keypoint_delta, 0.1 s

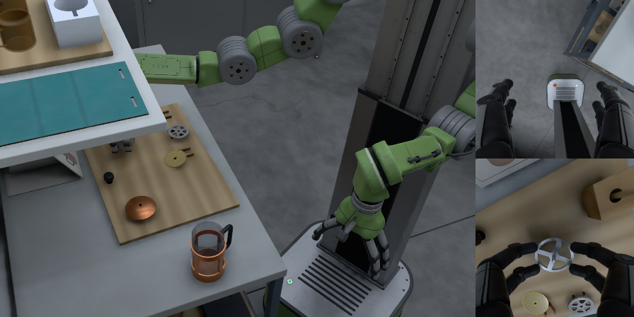R -274 1014 1107, 1 100 1, -5 -1 100, 45, tips 18 -31 134, 18 30 131, -18 29 130, -18 -31 131. L 279 915 680, -2 100 0, -75 -1 66, 126, tips 18 74 147, 18 -74 147, -18 -74 147, -18 74 147. Base. Camera 1901, 3 69 72, 100 -4 0

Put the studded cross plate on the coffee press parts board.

R496520493497500515496501484t500504499i500493497m500494498r500509497 L500500500500500500500500500 B500500500
